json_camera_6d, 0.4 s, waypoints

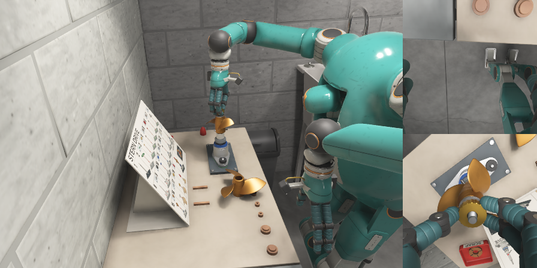R 68 -88 1091, 4 88 47, -47 43 -77, 22, tips 0 -19 145, 12 19 146, -12 21 146. L 260 210 735, 6 88 48, -5 -48 88, 126, tips 0 75 145, 12 -74 147, -12 -74 147. Base. Camera 1453, -5 -88 -47
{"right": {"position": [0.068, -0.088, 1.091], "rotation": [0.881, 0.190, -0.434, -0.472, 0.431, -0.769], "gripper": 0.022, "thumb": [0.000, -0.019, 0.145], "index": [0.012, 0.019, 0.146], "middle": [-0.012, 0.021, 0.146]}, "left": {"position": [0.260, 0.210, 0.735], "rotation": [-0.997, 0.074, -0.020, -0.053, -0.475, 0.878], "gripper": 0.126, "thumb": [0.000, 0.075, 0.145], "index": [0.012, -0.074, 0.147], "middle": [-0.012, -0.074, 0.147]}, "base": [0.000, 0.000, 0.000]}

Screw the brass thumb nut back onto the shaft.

{"right": {"position": [0.068, -0.085, 1.091], "rotation": [0.117, 0.465, -0.878, -0.992, 0.092, -0.083], "gripper": 0.007, "thumb": [0.000, 0.001, 0.136], "index": [0.012, 0.003, 0.140], "middle": [-0.012, 0.004, 0.140]}, "left": {"position": [0.260, 0.209, 0.735], "rotation": [-0.997, 0.074, -0.020, -0.053, -0.475, 0.879], "gripper": 0.126, "thumb": [0.000, 0.075, 0.145], "index": [0.012, -0.074, 0.147], "middle": [-0.012, -0.074, 0.147]}, "base": [0.000, 0.000, 0.000]}
